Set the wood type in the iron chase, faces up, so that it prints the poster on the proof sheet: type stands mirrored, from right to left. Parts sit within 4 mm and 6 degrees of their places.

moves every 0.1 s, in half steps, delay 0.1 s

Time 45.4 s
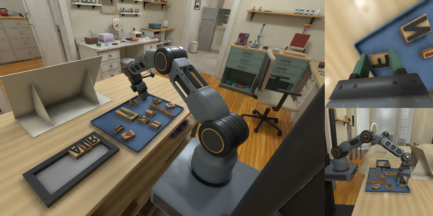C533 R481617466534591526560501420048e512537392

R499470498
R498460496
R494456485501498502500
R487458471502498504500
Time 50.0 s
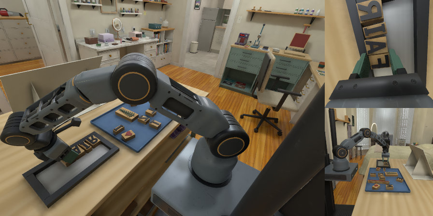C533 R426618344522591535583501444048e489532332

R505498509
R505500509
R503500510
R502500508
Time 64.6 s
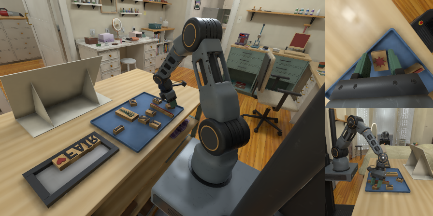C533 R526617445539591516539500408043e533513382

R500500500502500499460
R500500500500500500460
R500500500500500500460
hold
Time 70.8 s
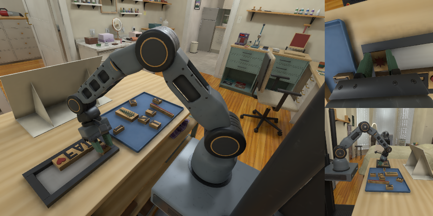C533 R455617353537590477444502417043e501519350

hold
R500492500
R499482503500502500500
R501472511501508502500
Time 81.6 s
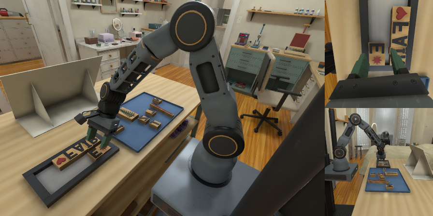C533 R451607356470590467407480530053e525503350

R557480619552420513500
R559486620553416506500
R561492619551414498500
R560498622549412490500
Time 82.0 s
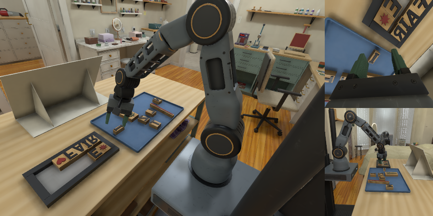C533 R466602385478597490415476454057e532501353

R560502622545414483500
R560502622541412478500
R561500619537412471500
R562500621534412466500
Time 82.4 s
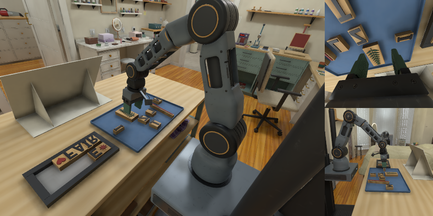C533 R479602411494599510462507408057e532503359

R560502622529412462500
R561504624524410456500
R562508621519412451500
R560512618513414448500
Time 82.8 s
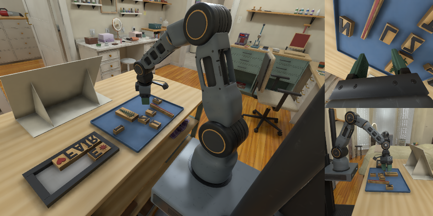C533 R491603434509596526523524406057e530507368

R554516605507422449500
R547520593503434451500
R536522567500452462500
R523524542498470474500
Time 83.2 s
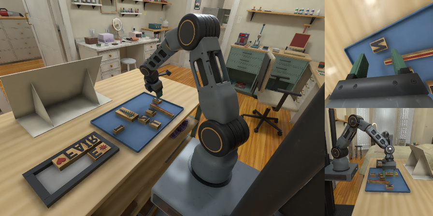C533 R503606455525589539575508434057e528513379

R509520522500486487500
R502514508502494495500
R501508502
hold
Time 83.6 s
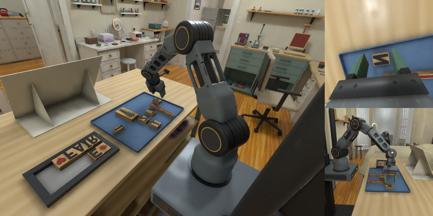C533 R505610459529587541582500442057e527516381

hold
hold
R499508498
R498516496
R497520499
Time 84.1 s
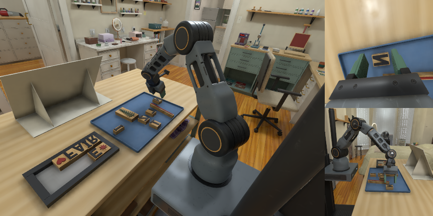C533 R505612459529586541581500442057e526516382

R497518499
R500518500
R500516500
R500514500
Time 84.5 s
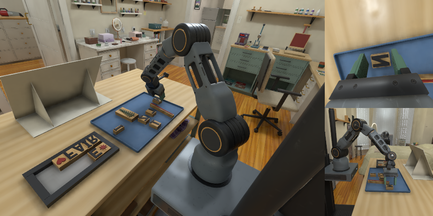C533 R505616459529586541581500442057e525518383

R500510500
hold
hold
R500500500498500501460
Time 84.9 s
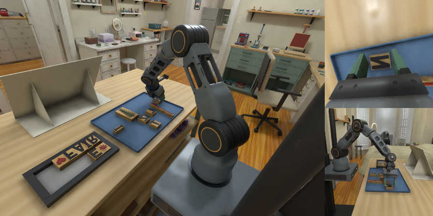C533 R505617459529586541581500442057e525519384

R500500500498500501460
R500500500500500500460
hold
R500498500500500500460
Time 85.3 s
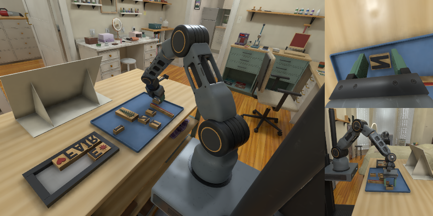C533 R505617459529587541582500442051e525519384

R500498500500500500490
R500500500500502500490
R500500500500500500490
hold
hold
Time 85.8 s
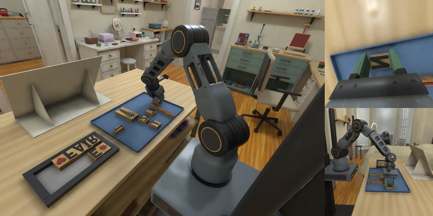C533 R505617459529587541581500442048e525519384

hold
hold
R500492500
R500482500
R499470498
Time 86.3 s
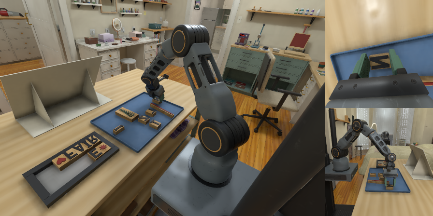C533 R505616459529587541581500442048e525518383

R498462496
R492456486504502503500
R485458472506502506500
R471462445506502506500
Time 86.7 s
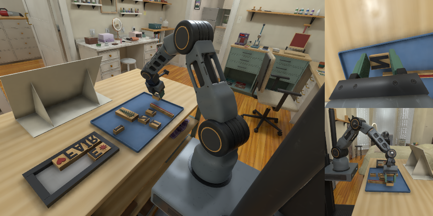C533 R503606456527586542581503441048e527513378

R459468422503502505500
R447476401500502504500
R442484386496502502500
R441492380495502498500
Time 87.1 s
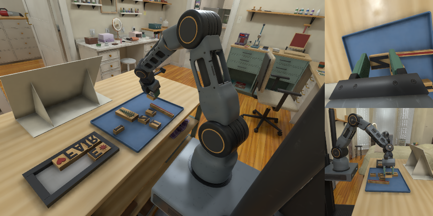C533 R492601435525587543580507440048e527507365

R440498378492500498500
R439500381
R439500381495496498500
R441502380496496497500
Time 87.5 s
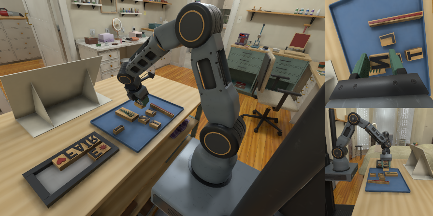C533 R479600409526588541581503441048e524505355

R441502380496496497500
R438502379496496497500
R436502380499496498500
R439504381
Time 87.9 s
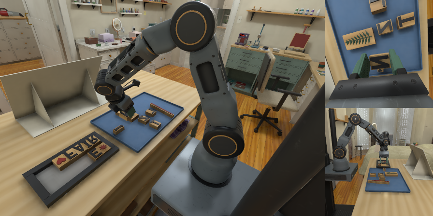C533 R467600387526588540582501443048e518506347

R439506381500498500500
R439512381
R440518382
R446522395500500500500
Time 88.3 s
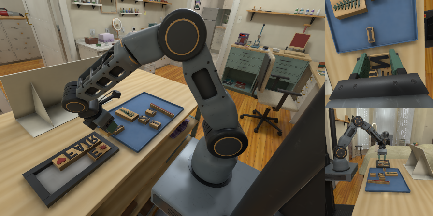C533 R452602358526587542583502445048e509511337

R454526409502502499500
R467528434501502497500
R478528459
R491522482
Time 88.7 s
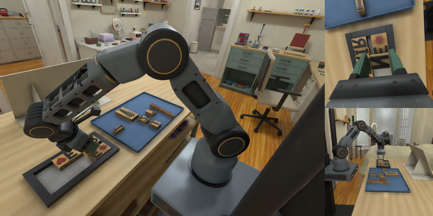C533 R444608343527586542583501444048e501518331

R496516493
R499508498
hold
hold
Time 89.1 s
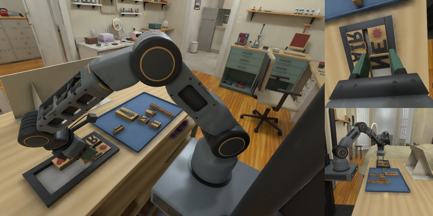C533 R444610342527587542583501444048e500519330

hold
R498502501499500498500
R498508501
R500512500497500499500
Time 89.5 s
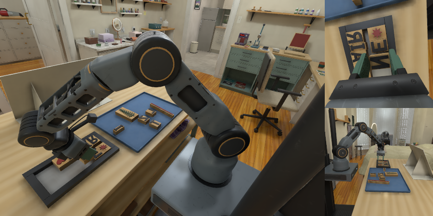C533 R443611343528587542583500444048e499520330

R500510500
R501510502
R501510502
R500510500
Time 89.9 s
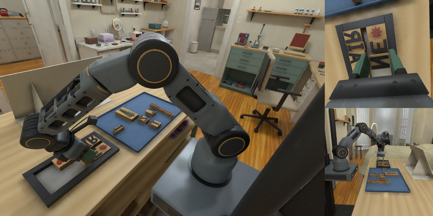C533 R444613343528587541583500444048e499521330

R500510500
R500510500
R500512500
R500512500
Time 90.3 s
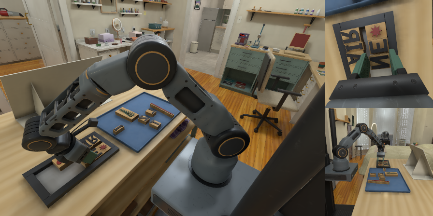C533 R444615343528587541583500444048e498522330

R500510500
R503506501
R505504502
R505500502
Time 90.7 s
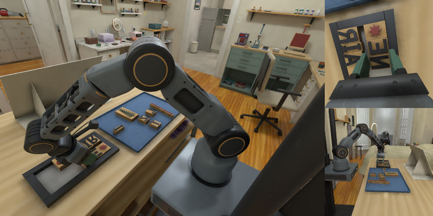C533 R444617343528587541583500444048e497522330

hold
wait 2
R501500502500500500510
R501500502500500500505
hold
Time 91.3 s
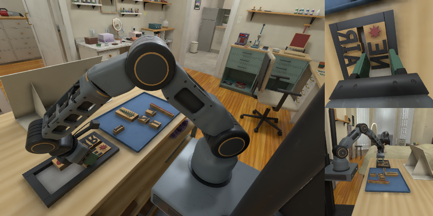C533 R444617343527587541583500444056e497522330

hold
R500496500
R500490500
R500482500
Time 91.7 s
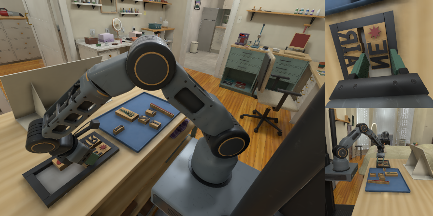C533 R444616343528587541583500444053e498522330

R502474504497496499500
R504470512492488502500
R506468524483476507500
R510470536479462507504
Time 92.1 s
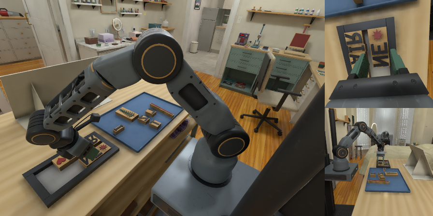C533 R445610346522590537588498452053e503516333

R514474547475450504500
R517480554474442502500
R519484558478438505500
R518490559485438506500
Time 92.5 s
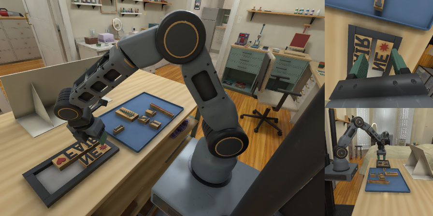C533 R449606357505596526600496493057e515508340

R518494560490436507500
R518498560494438510500
R518500560498438510500
R518504560505438509500
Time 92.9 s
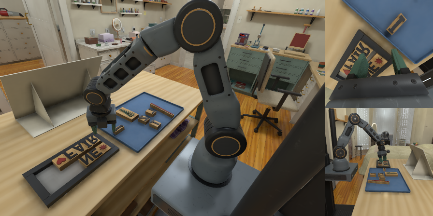C533 R453605370488597519592504539057e523503345

R519506562510440510500
R519510558514444509500
R517512552514450506500
R513516541513462502500
